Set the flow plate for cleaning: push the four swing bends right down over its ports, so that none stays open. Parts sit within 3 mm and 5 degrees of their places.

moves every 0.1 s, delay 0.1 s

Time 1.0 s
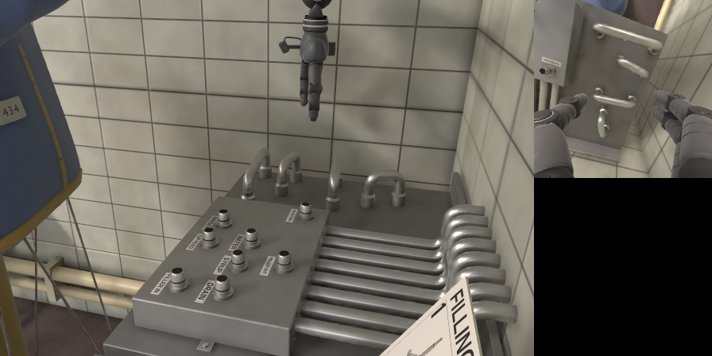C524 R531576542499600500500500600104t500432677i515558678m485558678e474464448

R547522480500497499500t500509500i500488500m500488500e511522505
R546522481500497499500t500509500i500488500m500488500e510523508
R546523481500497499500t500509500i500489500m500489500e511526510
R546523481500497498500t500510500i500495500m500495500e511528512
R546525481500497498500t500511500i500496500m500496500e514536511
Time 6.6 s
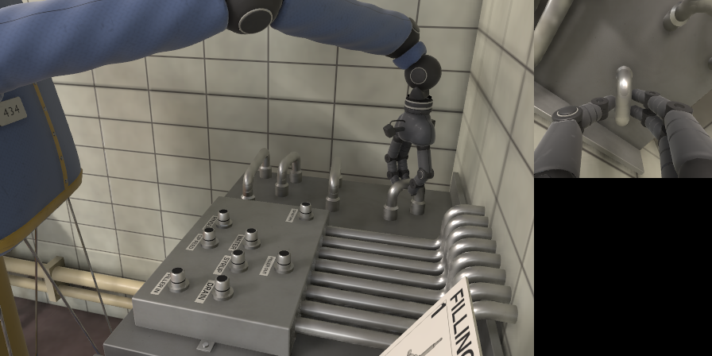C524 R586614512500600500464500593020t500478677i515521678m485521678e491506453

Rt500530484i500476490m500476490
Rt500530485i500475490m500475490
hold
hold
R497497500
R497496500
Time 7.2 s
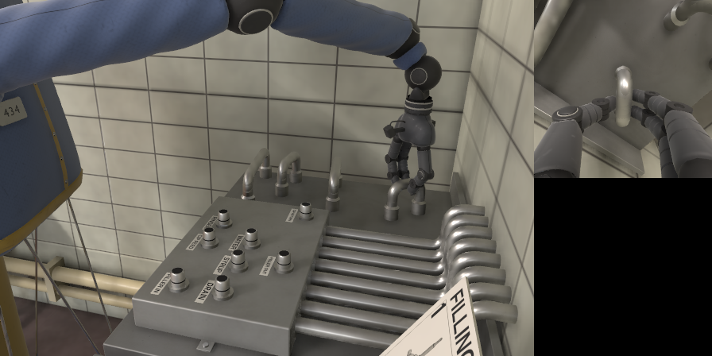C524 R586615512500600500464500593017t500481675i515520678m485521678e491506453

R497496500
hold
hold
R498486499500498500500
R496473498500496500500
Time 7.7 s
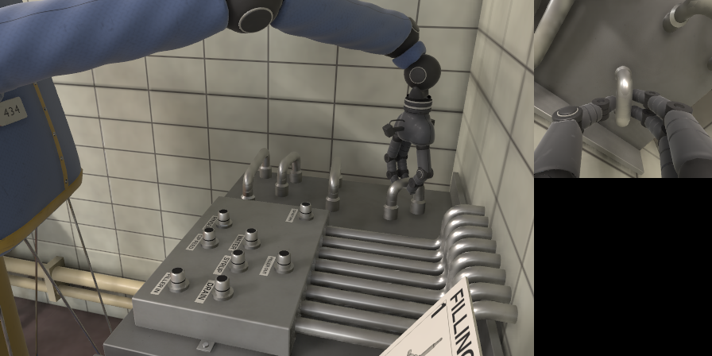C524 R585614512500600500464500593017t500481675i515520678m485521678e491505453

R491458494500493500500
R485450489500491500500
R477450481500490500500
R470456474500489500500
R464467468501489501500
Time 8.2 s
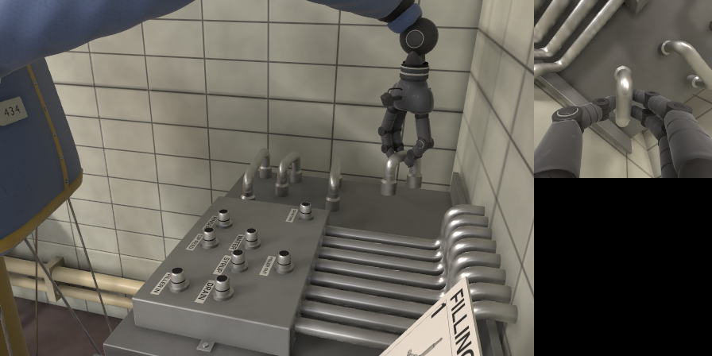C524 R578593506501600500451501587017t500481675i515520678m485521678e488488443

R460475465501489501500e489464445
R457484463500489501500
R456489463500489501500
R455494463500489501500
R456497463500489501500
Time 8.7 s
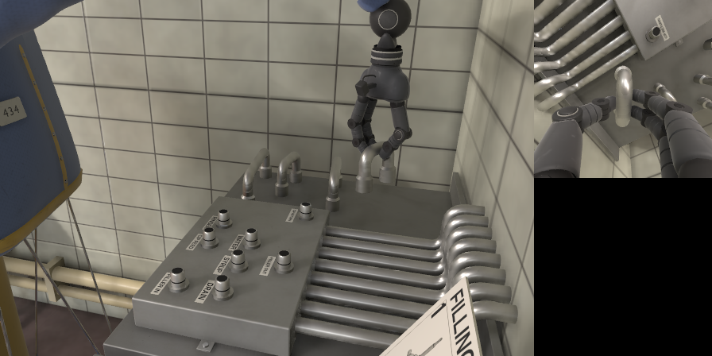C524 R558584487501600500435500576017t500481675i515520678m485521678e481469413

R455498463500489501500
R456498463500489502500e483488455
R455498463499489502500e481487457
R455498463499489501500e480489457
R456499463500489501500e479492456
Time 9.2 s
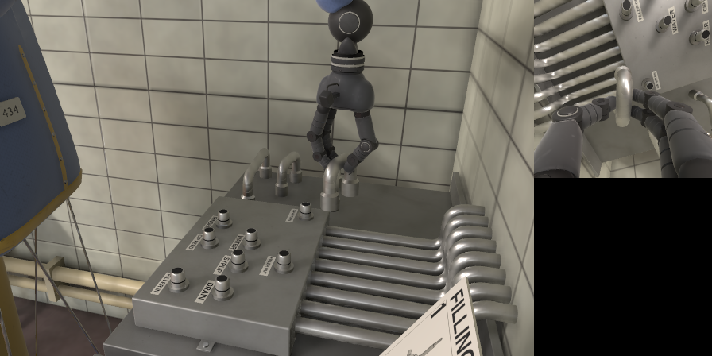C524 R535584467501600500421501561017t500481675i515520678m485521678e472461386

R456499462500489501500e477493456
R456498462500489501500e476494457
R455497463500489501500e474495458
R456498463499489501500e473496459
R456499463499489501500e472498460
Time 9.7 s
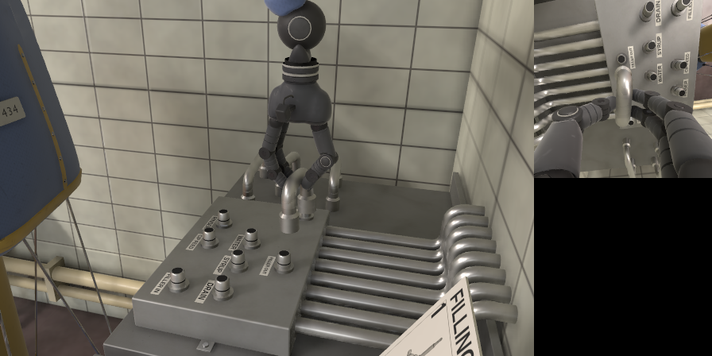C524 R513584447501600501410500544017t500481675i515520678m485521678e458456362

R457498464500489501500e470499460
R458498466500490501500e470500461
R465498472499492501500e475501469
R474499479499494501500e481502477
R487498490t500528486i500475489m500474489e490502488
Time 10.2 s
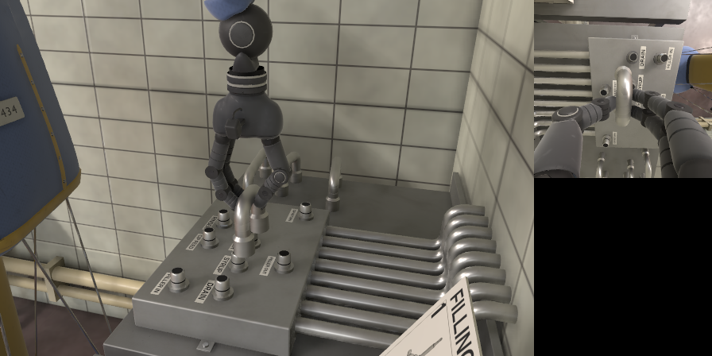C524 R493584429501600500404501528017t500481675i515520678m485521678e443455342

Re497501495
hold
R499498501
hold
hold
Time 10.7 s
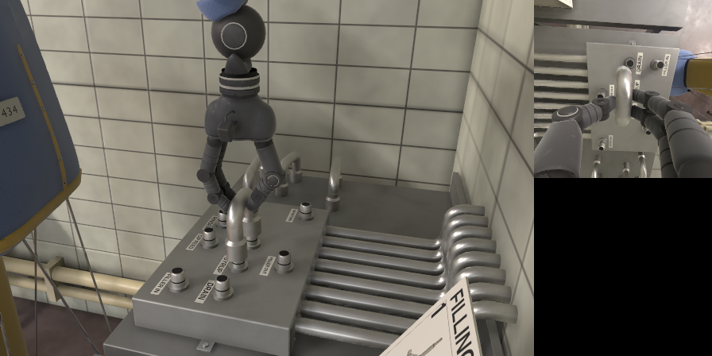C524 R491584427500600500404500527017t500481675i515520678m485520678e440455339

R493500496500499502500
R488503492500499504500
R487508490501500504500
R489511492501500503500e502519484
R493511495e506522486
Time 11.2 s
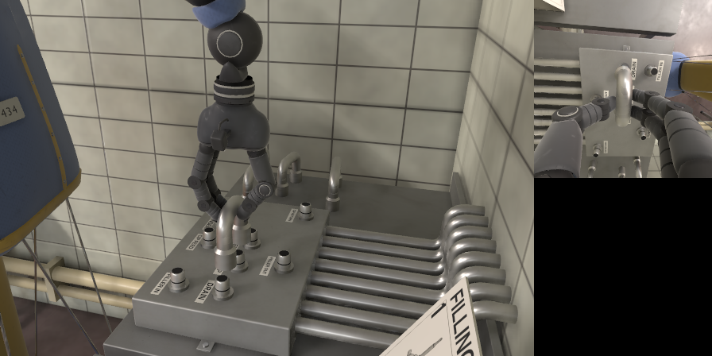C524 R487587423495600501404495526017t500481675i515520678m485520678e439457336

R497509499e508521490
R499508501e507514495
R499508502e505509498
R499510502e505508499
R499512501
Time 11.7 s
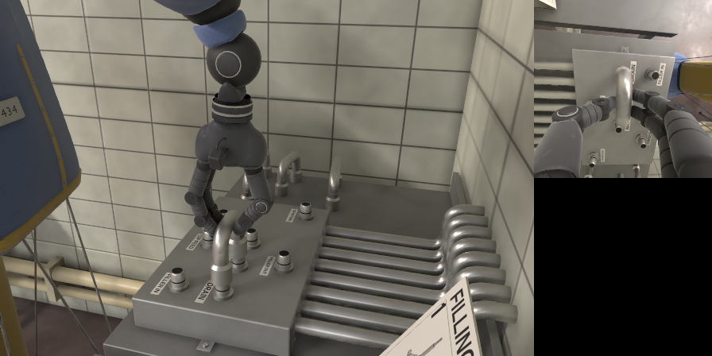C524 R486593423494600501404494526017t500481675i515520678m485520678e442465332

R499512501
R499509501
R498504501
hold
hold
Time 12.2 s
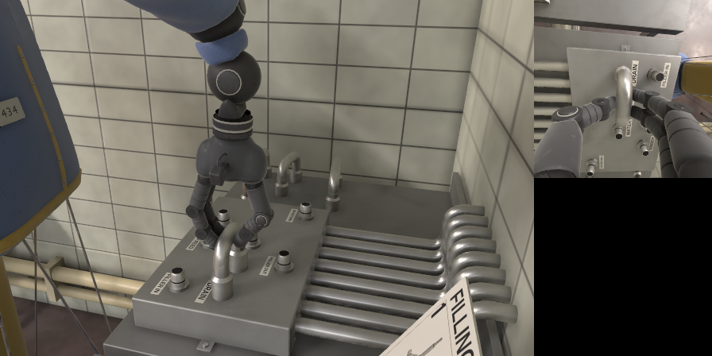C524 R486598423494600501404494526017t500481675i515520678m485520678e445469332

R499499501t500515494i500487495m500487495
R499498500t500499500i500499500m500499500
R499496500t500499500i500501500m500501500
R499494502t500498500i500503500m500503500
R501486508t500498500i500504500m500504500
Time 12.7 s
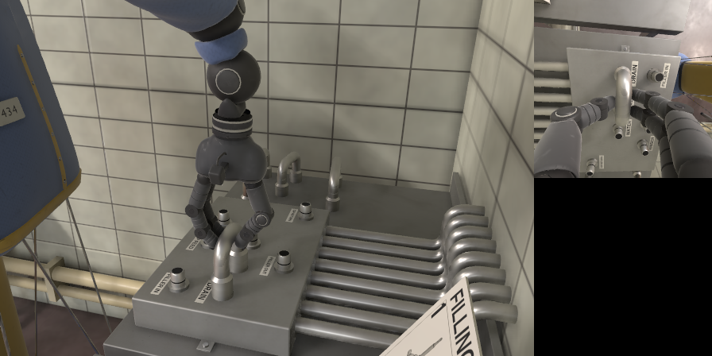C524 R486598422494600501404494526021t500478676i515522678m485521678e445468332

R504478518500501500500t500493500i500508500m500508500
R508477533500502499500t500483500i500514500m500514500e510484525
R511481546499502499500t500485500i500512500m500512500
R512487554499502499500t500491500
R512492556500502500500e528495542
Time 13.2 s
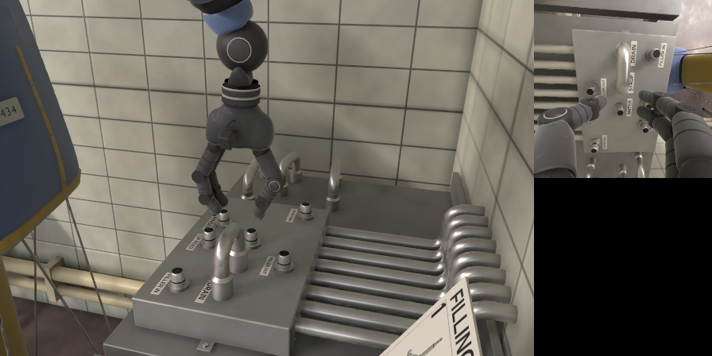C524 R490589437496600500404496528052t500461676i515536678m485536678e449462343

R511495556501502500500e527497543
R512496555500502499500e526498544
R512497556500502499500e525500545
R511499556501502499500e523502545
R511499556501502499500
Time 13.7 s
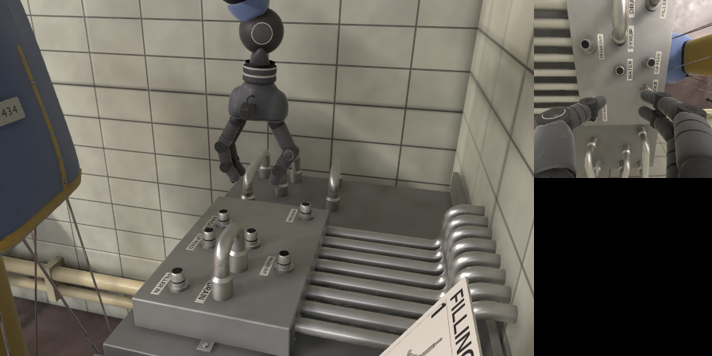C524 R497587466496600500405496532055t500460676i515538678m485538678e463459368

R512498555500502498500
R512498556500502498500e518504548
R512499556500502499500e516504548
R511499555501502499500e514506548
R511499555501502499500e512507548
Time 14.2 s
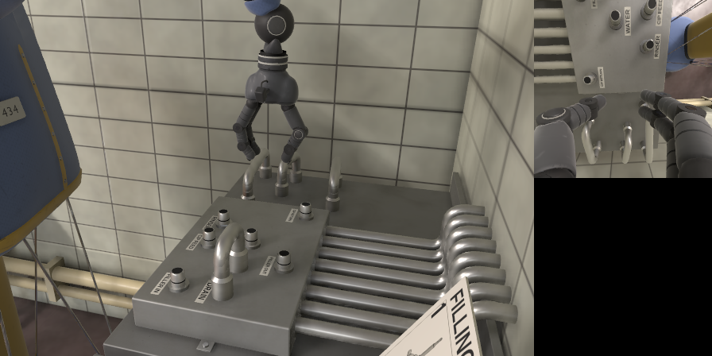C524 R503587495497600500407497536055t500460676i515538678m485538678e473460394

R511499556500502499500e510507550
R512499556500502498500e509508551
R512499556500502498500e507509551
R511501556e505510551
R511504555501502499500e504513552
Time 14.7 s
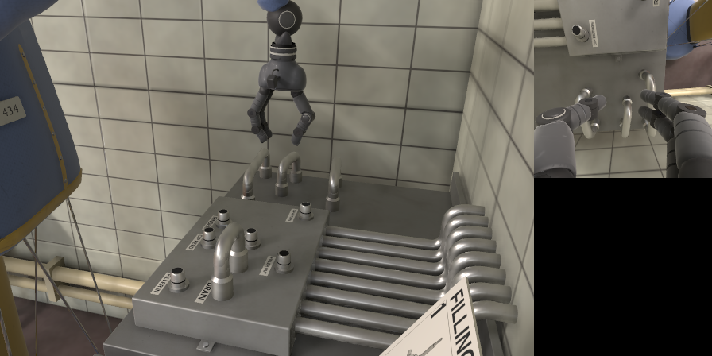C524 R509587521498600500408498539055t500460676i515538678m485538678e478463422

R511509553501502498500
R511518549500502498500
R509526543500502499500
R506529528501502499500
R502526513
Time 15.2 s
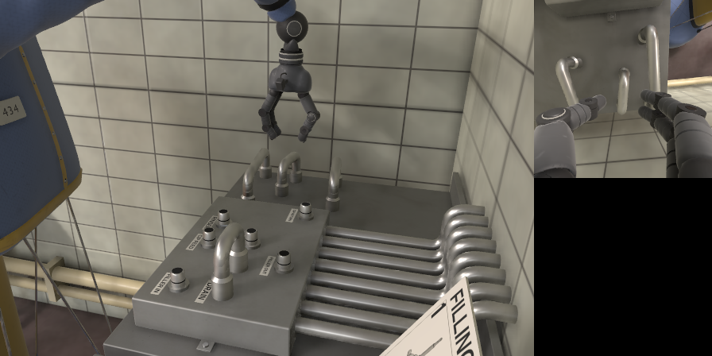C524 R515596549499600499409499542055t500460676i515538678m485538678e479472449

R500515502
hold
R499499499500500499500
hold
R499500500t500504500i500496500m500496500
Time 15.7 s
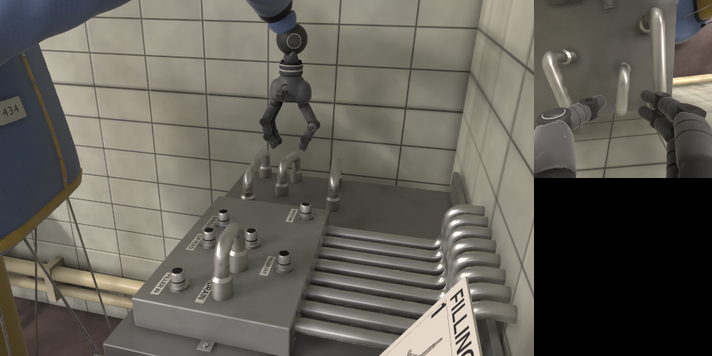C524 R516602551500600500410500543055t500460676i515538678m485538678e481477452

R500506501i500495500m500495500
R500513501t500505500i500495500m500495500e502508504
R500520501t500504500i500495500m500495500
R499522500500500499500t500505500i500495500m500495500
R499520500t500504500i500495500m500495500
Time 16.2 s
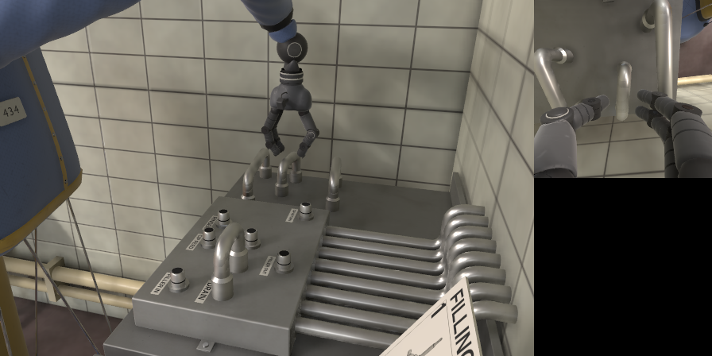C524 R516608551500600500410500543042t500466676i515531678m485531678e482480453

R499514500t500504500i500495500m500495500
R499507500t500504500i500495500m500495500
Rt500504500i500495500m500495500
Rt500504500i500495500m500495500
Rt500504500i500495500m500495500
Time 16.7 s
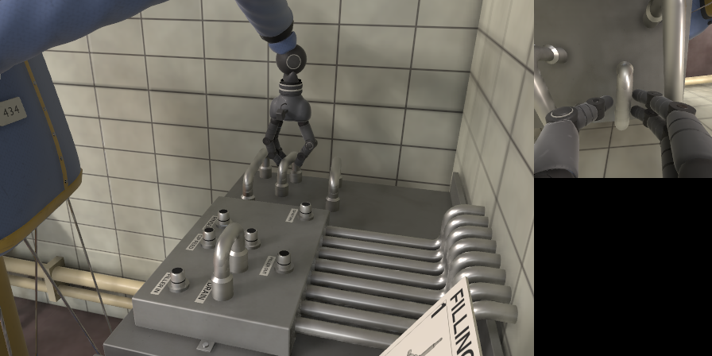C524 R516614551501600500410501543028t500473676i515524678m485524678e484484454

Rt500504500i500495500m500495500
Rt500504500i500495500m500495500
Rt500504499i500496499m500496499
Rt500516494i500487495m500487495
Rt500527487i500479490m500479490
Rt500531485i500476489m500476489
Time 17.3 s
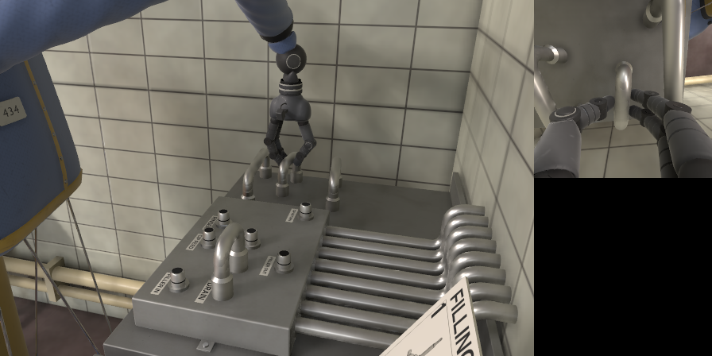C524 R516614551501600500410501543021t500476677i515520679m485520679e484484454

R499496500i500476489m500476489
R498486499500497500500i500476490m500476490
R498474497500494500500
R496460492500490500500
R493451485500486500500e486463485
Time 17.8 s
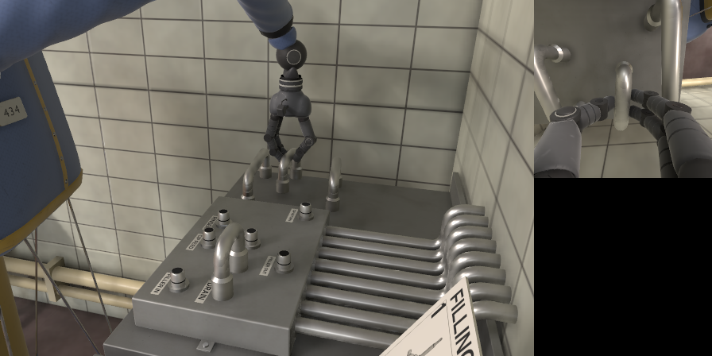C524 R516611551501600500408501540018t500478676i515519678m485519678e482481453

R489451475500483500500e485459475
R486456466500483500500e486462466
R483466457500483500500e488469458
R481475453500483500500e489473455
R479483450500482501500e490477453
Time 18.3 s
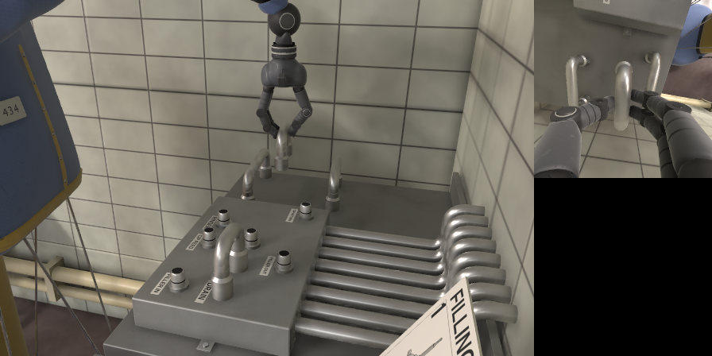C524 R510588537501600500401501512018t500478676i515519678m485519678e475461437

R479488449499483501500e490481453
R479494448499483501500e490485453
R479496448500483501500e488487453
R478498448500483501500
R478498448499483500500
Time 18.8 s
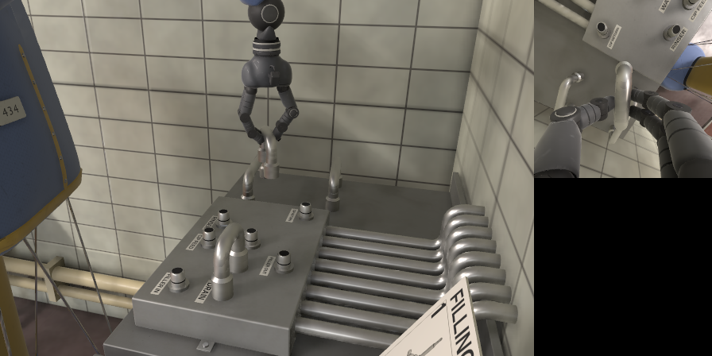C524 R501584513501600501401501483018t500478676i515519678m485519678e469451412

R479498449499483500500e485490455
R479498449499483500500e483491455
R479498449499483501500e482493455
R479498452499484501500e481495457
R483498460499486501500e483496464
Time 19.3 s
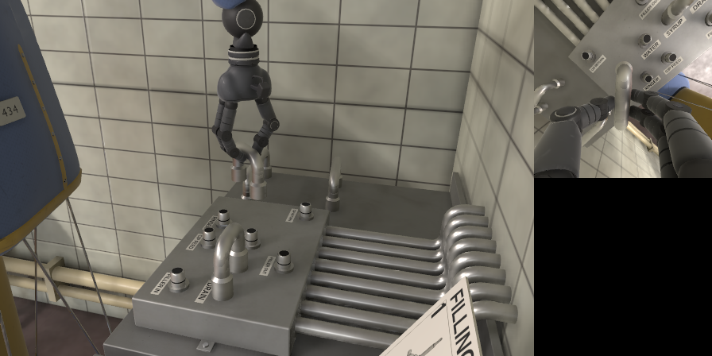C524 R491584485501600501411502454018t500478676i515519678m485519678e460446387

R487498472500490500500e487498475
R494498487499495500500
R497498497
hold
hold
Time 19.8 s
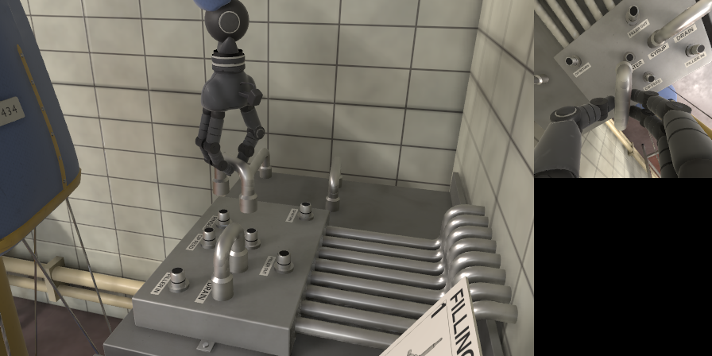C524 R484584469501600501421501439018t500478676i515519678m485519678e454444376

hold
R499498500
hold
R500499501
hold
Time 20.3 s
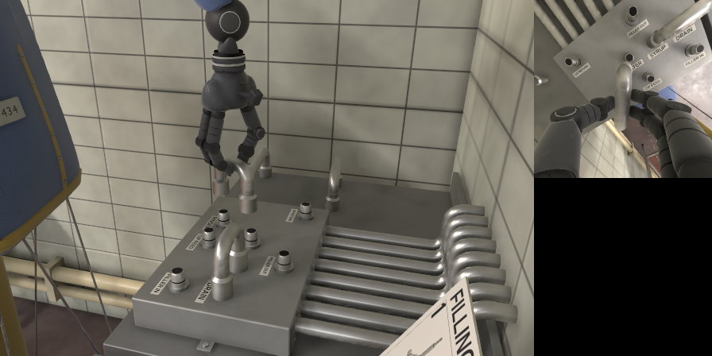C524 R484584469501600500421501439018t500478676i515519678m485519678e454444376

hold
hold
R501500493
R503503484
R503508482
